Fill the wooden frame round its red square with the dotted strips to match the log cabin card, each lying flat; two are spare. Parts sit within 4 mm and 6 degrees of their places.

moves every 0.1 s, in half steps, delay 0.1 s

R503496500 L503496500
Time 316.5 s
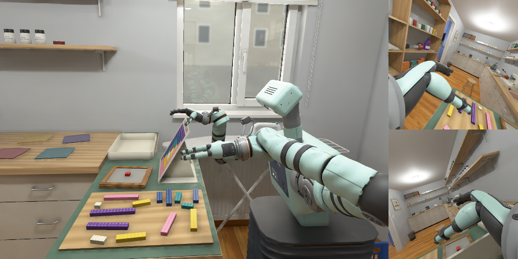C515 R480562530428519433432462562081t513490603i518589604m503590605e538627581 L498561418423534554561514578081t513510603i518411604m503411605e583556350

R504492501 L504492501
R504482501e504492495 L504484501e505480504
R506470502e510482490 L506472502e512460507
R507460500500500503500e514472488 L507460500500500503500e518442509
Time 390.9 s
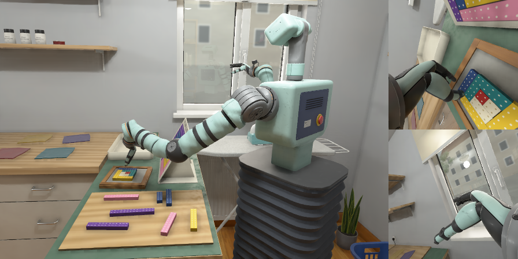C515 R551511632403520514506462592081t513490603i518589604m503590605e622580601 L418619534468593485498483401017t513481605i513440605m506463562e483579470

L507480458503476490500
L511484438505462484500
L515486426507454480500
L522490421508450479500e522520444
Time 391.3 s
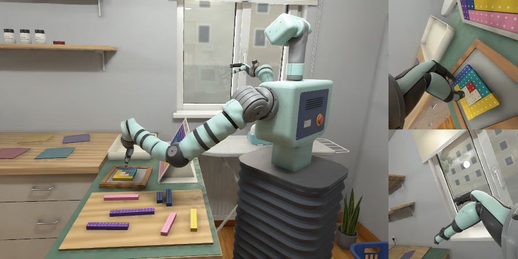C515 R551511632403519514506462592081t513490603i518589604m503590605e622580601 L420616522483597482522486403018t513482605i513440605m506463562e484582460

L526494419511448478500
L532498421516446479500
L539500424516446482500
L544500428518446483500
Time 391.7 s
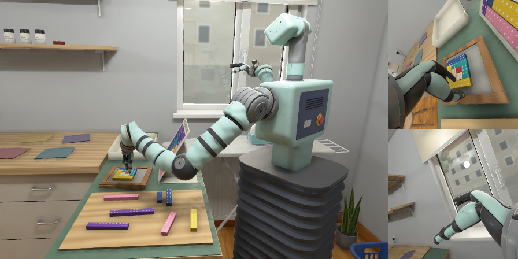C515 R551511632403519514506462592081t513490603i518589604m503590605e622580601 L427616505504599491557490419018t513482605i513440605m506463562e493587445

L549502432519448484500e562530441
L555502437521448486500e574534448
L563504443523446490500
L569506445524448491500
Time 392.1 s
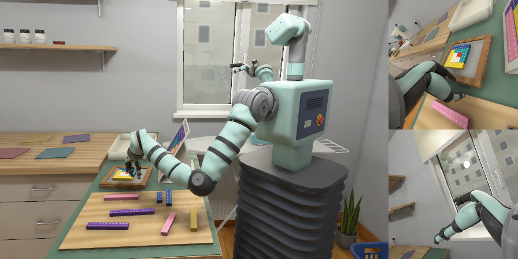C515 R551511632403519514506462592081t513490603i518589604m503590605e622580601 L439616491514598511585494447018t513482605i513440605m506463562e509594432

L575506451525448494500
L581508456524448495500e624536486
L587512461524450498500e640534503
L588514469524450501500e648522514
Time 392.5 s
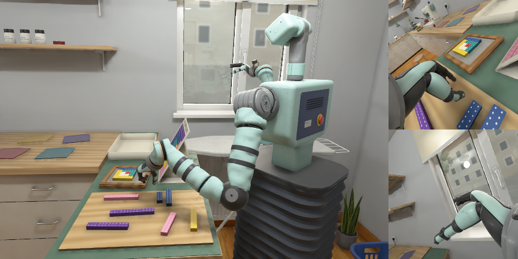C515 R551511632403519514506462592081t513490603i518589604m503590605e622580601 L456618482508593535599498483018t513482605i513440605m506463562e537601427

L582516477522456501500e635504507
L570518483516466502500e610486493
L548518489510480503500e573478483
L530518493504492501500e540480477
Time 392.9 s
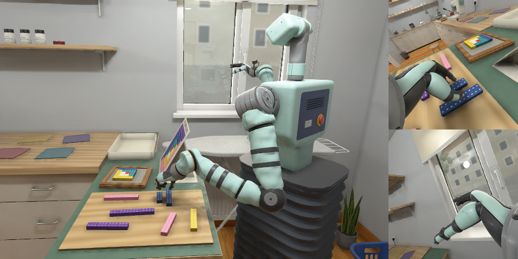C515 R552511632403519514506462592081t513490603i518589604m503590605e622580601 L471622478495588547600500510018t513482605i513440605m506463562e561600426

L515512496e515488484
Le502496494
L500498500500500500500
hold
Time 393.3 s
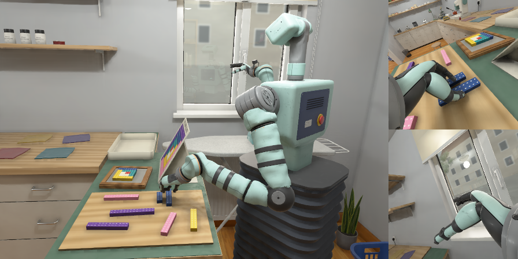C515 R551511632403519514506462592081t513490603i518589604m503590605e622580601 L473624478495588547599500511018t513482605i513440605m506463562e563598424

hold
L504506498503500500500e502496491
L507514498e505490484
L505516496e500490483
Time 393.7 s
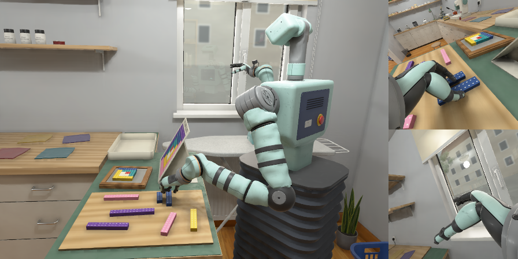C515 R551511632403519514506462592081t513490603i518589604m503590605e622580601 L473626478495588548599500511018t513482605i513440605m506463562e563597423

L501514498e496492485
L501514498e495494486
L501510498e496494489
L500506500e498496493
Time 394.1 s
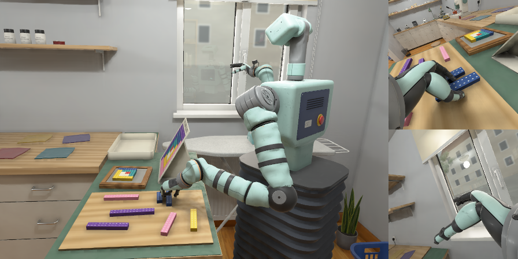C515 R551511632403519514506462592081t513490603i518589604m503590605e622580601 L474629477495587548599500511018t513482605i513440605m506463562e563596420

hold
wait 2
Lt500494500i500505500
hold
Li500505500
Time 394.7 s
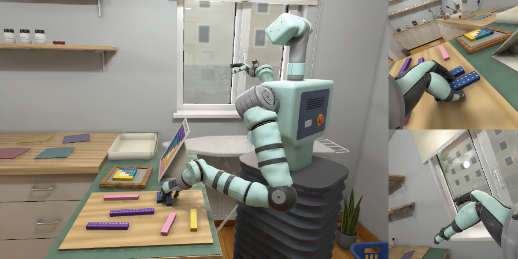C515 R551511632403519514506462592081t513490603i518589604m503590605e622580601 L473630477495587548599500511015t513480605i513442605m506463562e562595419

Lt499495500i500505500
Li500505500
Lt500497499i500504499
Lt501492497i501508497m500500498
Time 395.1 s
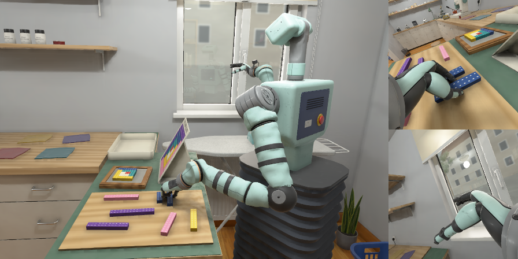C515 R551511632403519514506462592081t513490603i518589604m503590605e622580601 L473630477495587548599500511010t513476605i512445606m506463562e562595419

Lt501487496i502513496m500500497
Li502512496
Lt501487496i502513496m500500497
hold
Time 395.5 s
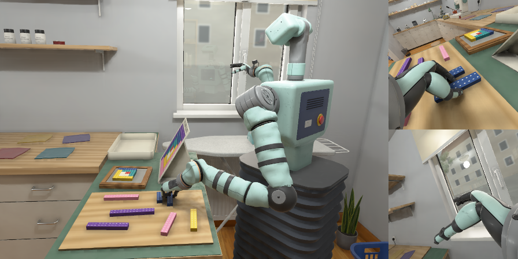C515 R551511632403519514506462592081t513490603i518589604m503590605e622580601 L473630477495587548599500511008t513475604i513446605m506463558e562595419

Lm500500497
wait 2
L497488500m500500498
L490476500
L472466504500502500500
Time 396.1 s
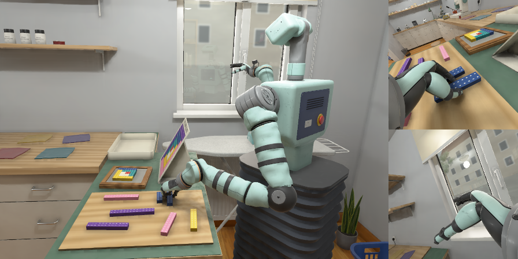C515 R552511632403519514506462592081t513490603i518589604m503590605e622580601 L473628478495587548599500511008t513475604i513446605m506463555e561595419

L446460509m500500498
L422462517500504500500
L408468526500504500500
L404472541500504500500
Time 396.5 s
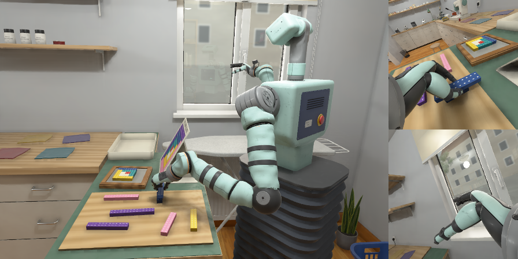C515 R552511632403519514506462592081t513490603i518589604m503590605e622580601 L459621481497587549600500508008t513475604i513446605m506463553e541598420

L409476557499506502500
L424482571499506502500
L441484585499506502500
L458488596
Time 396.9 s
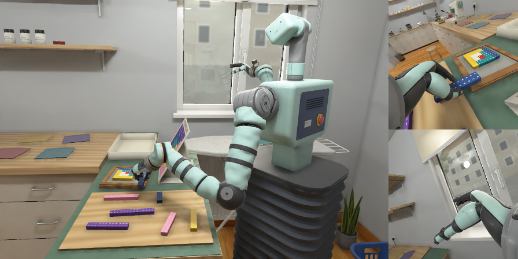C515 R551511632403520514506462592081t513490603i518589604m503590605e622580601 L440617494499588548600499504008t513475604i513446605m506463553e519599432

L473496602500504503500
L488506599502506501500
L498516586
L503522562499502502500
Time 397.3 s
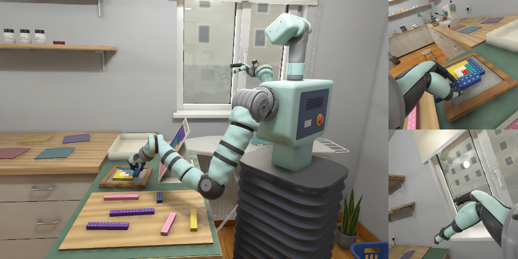C515 R551511632403520514506462592081t513490603i518589604m503590605e622580601 L435618516501588548600499500008t513475604i513446605m506463553e511601448

L505524534
L505518514
L503506502
hold
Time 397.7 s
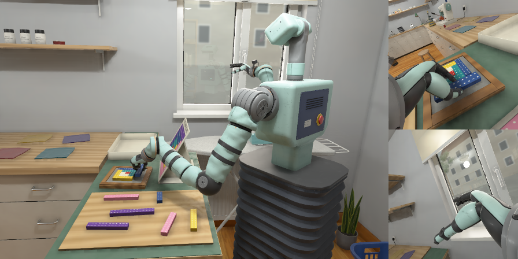C515 R551511632403519514506462592081t513490603i518589604m503590605e622580601 L435622523500588548600500499008t513475604i513446605m506463553e511601451

L503498500
hold
L503502500t501493498i501507498
L502512497503500500500t499500500i500501500
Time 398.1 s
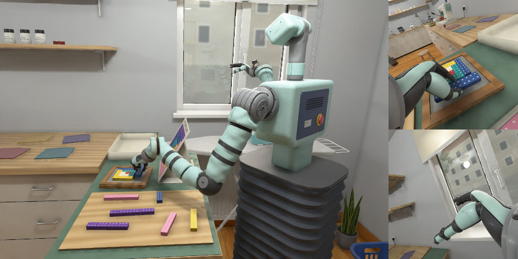C515 R551511632403520514506462592081t513490603i518589604m503590605e622580601 L435623523500588548600500499009t513475604i513446605m506463553e511602451

L502518497504500501500t500501500i500499500
L501514498t500501500i500498500
L503508500t500502500i500498500
L503504500i500498500
